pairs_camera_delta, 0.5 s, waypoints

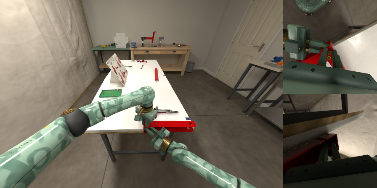R 35 204 570, -73 -41 55, -68 43 -59, 13. L 24 174 551, 0 82 57, -75 -38 55, 17. Base. Head 0 35. Camera 531, 0 -82 -57

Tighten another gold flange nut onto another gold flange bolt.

R: position x=+30 y=+19 z=-19 rotation rx=-0.2 ry=+1.1 rz=+0.7 grip=+1 | L: position x=-3 y=-40 z=-24 rotation rx=+0.7 ry=+22.6 rz=+16.7
